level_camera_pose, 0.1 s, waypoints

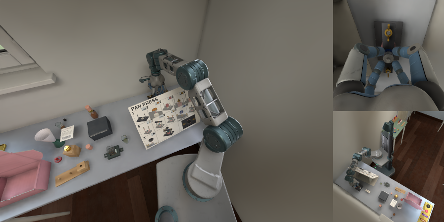R -66 628 618, 0 100 0, 39 0 92, 34, tips 0 -26 157, 26 0 158, 0 27 157, -27 0 157. Base. Head -6 54. Camera 1555, 0 81 58, 100 0 0
R484657404500600500539500592034t500500500i500500500m500500500r500500500 B500500500 E500500

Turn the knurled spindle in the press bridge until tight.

R484657404500600500491500600034t500501500 E500499
